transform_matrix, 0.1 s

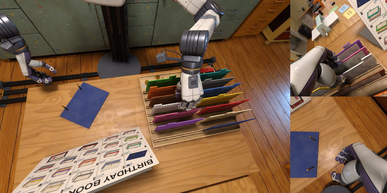R 529 -153 102, -16 59 -79, 67 -52 -53, 31, tips 15 24 124, 21 70 125, 4 70 125, -13 71 121, -27 73 109. L 602 419 175, 0 0 -100, -95 -30 0, 25, tips 15 -27 124, 21 -67 125, 4 -66 125, -13 -67 122, -28 -69 109. Base. Camera 815 269 656, -40 3 -92, -11 99 8
right matrix: 0.721 0.674 -0.164 0.529 0.619 -0.518 0.591 -0.153 0.313 -0.527 -0.790 0.102; gripper: 0.031; thumb: 0.015 0.024 0.124; index: 0.021 0.070 0.125; middle: 0.004 0.070 0.125; ring: -0.013 0.071 0.121; little: -0.027 0.073 0.109
left matrix: 0.297 -0.955 0.003 0.602 -0.955 -0.297 0.000 0.419 0.001 -0.003 -1.000 0.175; gripper: 0.025; thumb: 0.015 -0.027 0.124; index: 0.021 -0.067 0.125; middle: 0.004 -0.066 0.125; ring: -0.013 -0.067 0.122; little: -0.028 -0.069 0.109
base: 0.000 0.000 0.000

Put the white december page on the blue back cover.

right matrix: 0.721 0.674 -0.164 0.529 0.618 -0.517 0.591 -0.153 0.313 -0.528 -0.790 0.102
left matrix: 0.297 -0.955 0.002 0.600 -0.955 -0.297 0.000 0.419 0.000 -0.002 -1.000 0.146; gripper: 0.017; thumb: 0.015 -0.030 0.124; index: 0.021 -0.064 0.125; middle: 0.004 -0.061 0.125; ring: -0.013 -0.062 0.122; little: -0.028 -0.065 0.109
